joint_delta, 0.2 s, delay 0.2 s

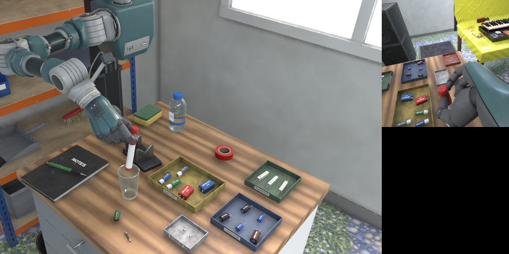R joints 102 81 -93 82 -80 47 -138, 611 -452 199, 34 56 -76, 86 -51 1, 6, tips 18 32 107, 18 60 108, 6 45 63, -10 42 56, -22 42 51. Torso joints 674. Camera 1217 -978 753, -53 65 -55, 76 65 5

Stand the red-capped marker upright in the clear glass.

R431511481509518411472494t499505497i501492496m500500501r500500500l501500500
